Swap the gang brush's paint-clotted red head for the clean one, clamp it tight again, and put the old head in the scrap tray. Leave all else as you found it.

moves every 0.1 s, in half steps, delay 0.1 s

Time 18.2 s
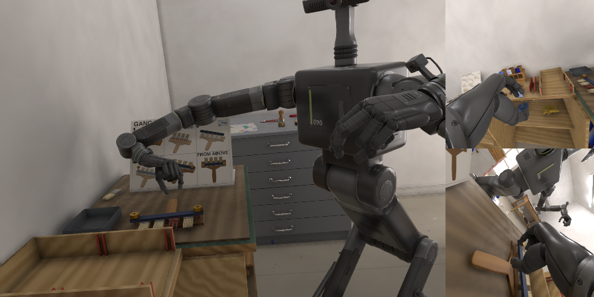C514 R451595504525588459593466485020t515522624i515571625m506543574r490540566l479539560e479539556 L549540384448582524584544531038t515480625i524427626m506427625r490460566l478461560e650567382

L441520556483536496500
L441522556485536497500e462450463
L441522556486536495500e437480468
L440522558485536497500
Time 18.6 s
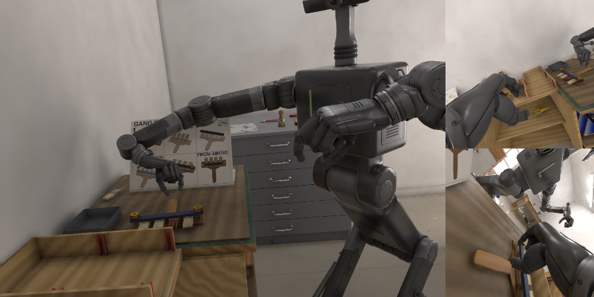C514 R451596504525588460593466485020t515522624i515571625m506543574r490540566l479539560e479539556 L538545395458587526590543504038t515480625i524427626m506427625r490460566l478461560e645556375

L438524564485536497500
L437526568485536497500
L439528569485536497500
L439528572484536498500
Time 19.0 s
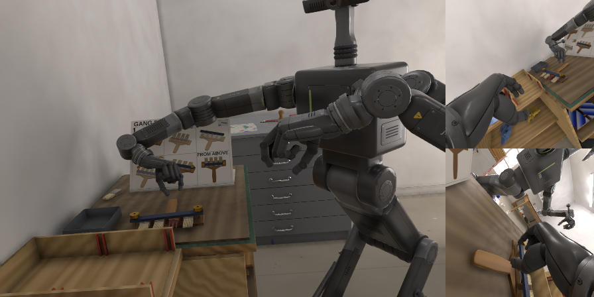C514 R451596504525588460593467484020t515522624i515571625m506543574r490540566l479539560e479539556 L525550407468591527589539476038t515480625i524427626m506427625r490460566l478461560e624560371

L441530573484536498500
L440532578484536498500
L440536578484534498500
L441538580484534498500
